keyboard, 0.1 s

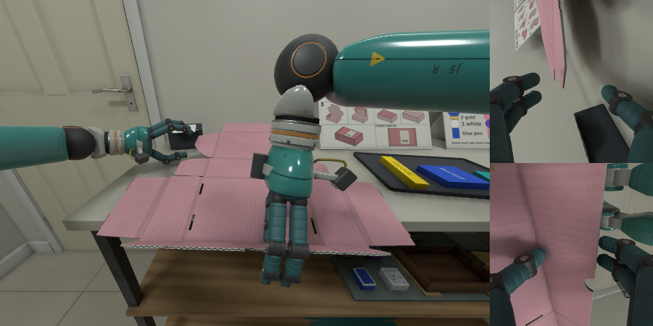R 39 214 169, -14 96 -25, -1 -26 -97, 59, tips 0 -38 145, 12 38 146, -12 38 147. L -179 163 491, 81 19 56, -32 94 15, 69, tips 0 44 146, 12 -43 147, -12 -43 147. Base. Head 0 25. Camera 1052, 0 42 91, 100 0 0

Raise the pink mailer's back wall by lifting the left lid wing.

R> z2 thumb 0 -1 0 L> x1
